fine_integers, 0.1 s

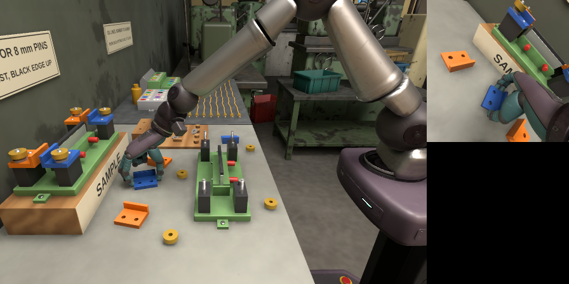R 666 -53 14, 0 0 -100, 97 26 0, 53, tips 15 12 124, 24 79 125, 7 79 125, -10 40 59, -21 39 54. Base. Camera 502 531 408, -3 -90 -44, -100 2 1
66590,-5343,1426,19131,24908,-3,5257,1505,1182,12440,2387,7928,12517,680,7948,12483,-953,3986,5915,-2100,3948,5363,0,0,0

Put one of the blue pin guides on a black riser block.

66592,-5323,1600,19106,24916,1,3794,1616,3619,12047,2275,6676,12333,645,6782,12202,-957,4081,5737,-2089,4032,5253,-5,3,0
